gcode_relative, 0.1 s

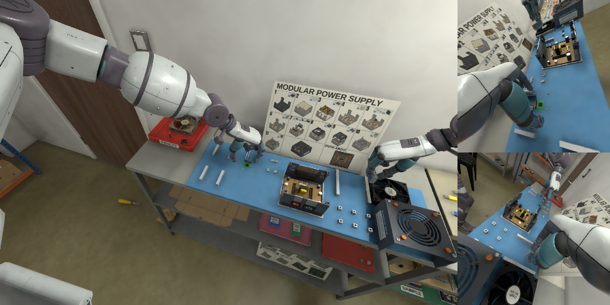R 644 -369 968, 0 1 -100, 8 100 1, 0, tips 22 45 153, 24 75 155, 9 56 79. L 647 77 925, 0 0 -100, -42 91 0, 48, tips 22 -11 152, 22 -105 154, 8 -54 93. Base. Head 14 48. Camera 141 20 1517, 64 16 -75, 25 -97 0

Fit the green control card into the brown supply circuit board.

T2 G91 G1 X-0.6 Y0.4 Z-0.1 A-0.1 B0.3 C2.8 S34.1
T2 M100 (thumb) 1.1 -4.5 -7.6
T2 M100 (index) 1.8 3.3 -4.6
